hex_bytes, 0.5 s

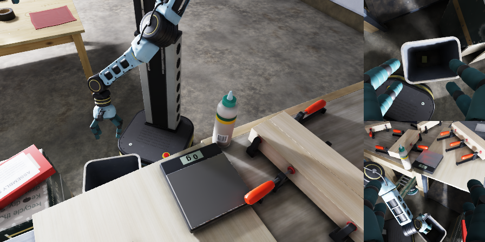R -349 225 658, 70 56 -45, -57 5 -82, 112, tips 19 -66 131, 19 66 131, -19 66 131, -19 -66 131. L -290 798 653, 3 94 -34, -100 0 -7, 65, tips 19 41 131, 19 -41 131, -19 -41 131, -19 40 131. Camera 1511, 1 74 67, 100 -2 0

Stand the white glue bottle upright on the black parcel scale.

9B97E76D58008008000008008008008008008008008008008008008008BE7FF60F800800800693800800800800800800800800800800800800
